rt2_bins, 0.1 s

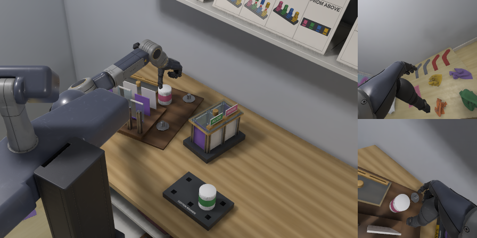R 174 -837 134, -1 1 -100, -16 -99 -1, 53, tips 15 0 125, 15 93 125, 6 43 74, -10 40 66, -21 39 59. L 545 -43 337, 0 0 -100, -100 0 0, 96, tips 15 12 123, 21 -106 124, 4 -106 125, -13 -107 122, -28 -104 102. Base. Camera -668 465 1292, 39 -64 -66, -85 -53 1

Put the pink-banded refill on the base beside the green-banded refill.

0 133 126 121 128 128 128 114 128 128 128 128 128 128 128 128 128 128 128 128 128 128 128 128 128 128 128 128 128 0 128 128 128 128 128 128 128 128 128 128 128 128 128 128 128 128 128 128
